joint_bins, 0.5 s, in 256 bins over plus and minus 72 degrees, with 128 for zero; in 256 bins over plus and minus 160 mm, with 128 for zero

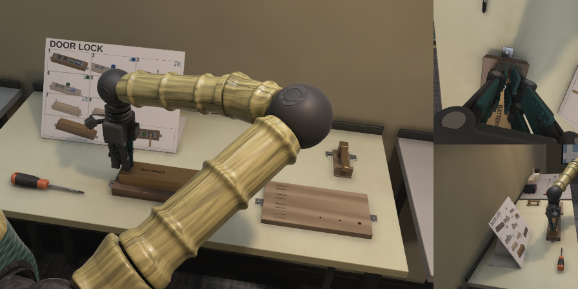R joints 121 37 65 120 -71 -73 -15, 607 -63 85, 0 1 -100, 100 0 0, 7. Torso joints 520. Base. Camera -261 -536 910, 76 19 -62, 28 -96 5

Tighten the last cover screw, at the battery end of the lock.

138 124 116 127 132 137 226 0 128 128 128 128
